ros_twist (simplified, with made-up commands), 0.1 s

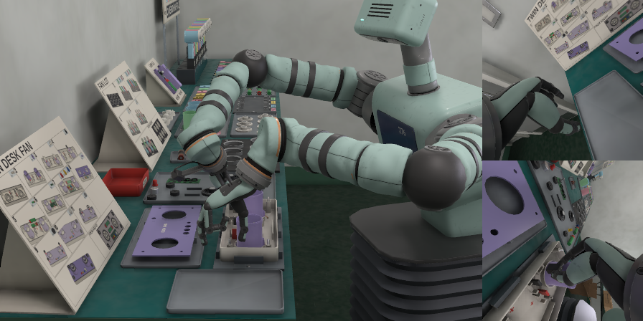R 481 -140 71, -39 10 -91, -26 -97 0, 3, tips 13 28 104, 13 49 105, 5 37 55. L 569 220 132, 0 0 -100, -100 0 0, 36, tips 13 -6 104, 13 -73 105, 5 -36 62. Base. Camera 781 1331 618, -21 -93 -29, -98 22 -1

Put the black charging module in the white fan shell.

right_twist: {linear: {x: 0.004, y: -0.004, z: -0.023}, angular: {x: 0.00, y: 0.00, z: 0.00}}
right_gripper: {position: 0.000}
right_thumb: {thumb_x: 0.000, thumb_y: 0.000, thumb_z: 0.000}
right_index: {index_x: 0.000, index_y: 0.000, index_z: 0.000}
right_middle: {middle_x: 0.000, middle_y: 0.000, middle_z: 0.000}
left_twist: {linear: {x: 0.000, y: 0.000, z: 0.000}, angular: {x: 0.00, y: 0.00, z: 0.00}}
left_gripper: {position: 0.036}
left_thumb: {thumb_x: 0.000, thumb_y: 0.000, thumb_z: 0.000}
left_index: {index_x: 0.000, index_y: 0.000, index_z: 0.000}
left_middle: {middle_x: 0.000, middle_y: 0.000, middle_z: 0.000}
cmd_vel: {linear: {x: 0.000, y: 0.000}, angular: {z: 0.00}}
